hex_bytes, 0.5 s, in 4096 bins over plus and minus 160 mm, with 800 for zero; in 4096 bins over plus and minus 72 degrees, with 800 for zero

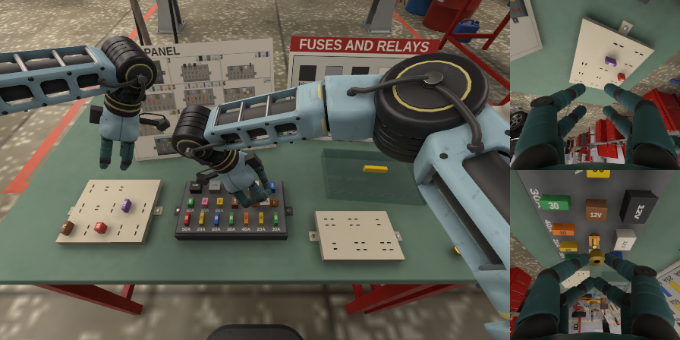R 13 450 291, 50 87 4, -5 -2 100, 17, tips 19 -14 130, 19 19 132, -19 4 127, -19 -6 127. L -312 384 338, -47 87 -18, 35 0 -94, 25, tips 19 20 131, 19 -21 131, -19 -21 131, -19 20 131. Base. Head 0 52. Camera 544, 0 78 62, 100 0 0

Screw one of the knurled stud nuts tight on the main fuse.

85188B8055178112ECFD27FB7F380780D8007F3800800800800800800800800800800800800C7D800800800800800800800800800800800800800800800800800
